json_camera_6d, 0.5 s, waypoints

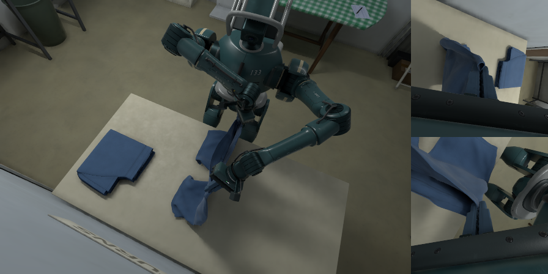R 146 -79 956, -1 32 95, -30 -91 30, 2. L 13 189 813, -63 52 59, -74 -64 -23, 3. Base. Camera 1915, 4 -47 -88
{"right": {"position": [0.146, -0.079, 0.956], "rotation": [-0.954, 0.281, -0.107, -0.301, -0.906, 0.298], "gripper": 0.002}, "left": {"position": [0.013, 0.189, 0.813], "rotation": [-0.255, 0.574, -0.778, -0.737, -0.636, -0.228], "gripper": 0.003}, "base": [0.000, 0.000, 0.000]}

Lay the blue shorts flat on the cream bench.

{"right": {"position": [0.216, -0.026, 0.986], "rotation": [-0.954, 0.271, -0.130, -0.298, -0.903, 0.309], "gripper": 0.000}, "left": {"position": [0.084, 0.243, 0.842], "rotation": [-0.283, 0.612, -0.738, -0.753, -0.619, -0.225], "gripper": 0.003}, "base": [0.000, 0.000, 0.000]}
